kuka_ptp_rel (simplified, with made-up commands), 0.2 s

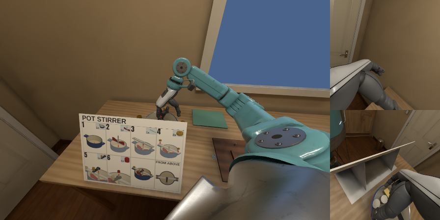R joints 46 59 -23 109 91 -100 -19, 394 -316 189, -27 -14 -95, 48 84 -26, 47, tips 15 4 124, 15 89 125, 6 43 74. L joints 80 37 -20 103 72 -83 80, 531 160 523, 17 -88 -45, -98 -18 -3, 96, tips 15 12 123, 21 -106 124, 4 -106 125. Torso joints 357. Base. Head -40 40. Camera 116 -55 553, 59 -49 -64, -64 -76 0

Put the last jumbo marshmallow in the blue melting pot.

R: PTP_REL {A1 0.07, A2 1.51, A3 1.40, A4 2.57, A5 0.88, A6 0.14, A7 5.33}
R: GRIP(46.8)
